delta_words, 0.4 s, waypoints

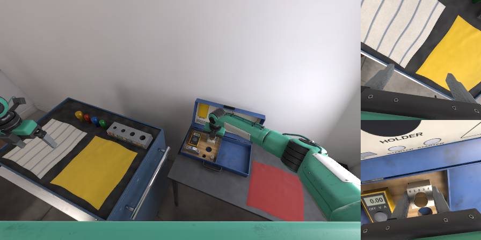R 192 786 519, 1 100 1, 93 -1 -36, 45. L -542 506 309, 0 100 0, 100 0 0, 110. Base. Head 0 49. Camera 828, 0 76 65, 100 0 0

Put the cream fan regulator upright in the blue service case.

R down 8 close 10 L right 0 tipaway 0 B500500500 E501500
